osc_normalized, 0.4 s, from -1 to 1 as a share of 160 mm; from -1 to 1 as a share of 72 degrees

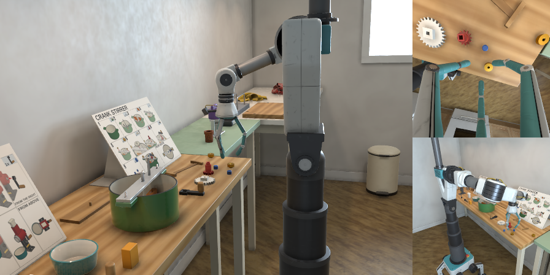R 305 -473 67, 0 1 -100, -32 -95 -1, 61, tips 0 -38 199, 32 19 199, -32 18 199. Base. Camera -14 1135 542, 24 -94 -24, -97 -23 -4

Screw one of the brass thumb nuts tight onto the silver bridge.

[-0.015, -0.048, -0.017, -0.001, -0.002, 0.017, 0.30, 0.000, 0.000, 0.000, 0.000, 0.000, 0.000, 0.000, 0.000, 0.000, 0.000, 0.000, 0.000]
